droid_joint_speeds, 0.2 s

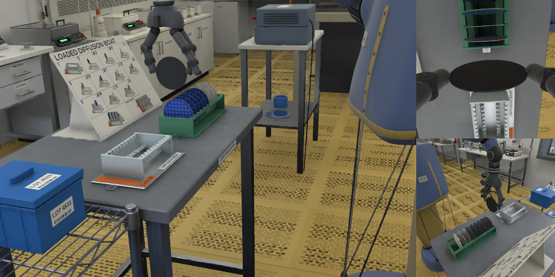R joints 129 19 -118 102 -69 33 19, 736 -25 221, -1 -1 -100, -88 47 0, 115, tips 0 -56 177, 15 60 179, -15 103 172. Torso joints 609. Base. Camera 629 1397 505, 0 -94 -34, -100 1 -4

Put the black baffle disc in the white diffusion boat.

[-0.10, -0.39, 0.04, -0.42, 0.01, 0.10, -0.01, 0.34, 0.000, 0.000, 0.000, 0.000, 0.000, 0.000, 0.000, 0.000, 0.000, 0.001, 0.000, 0.000, 0.00]
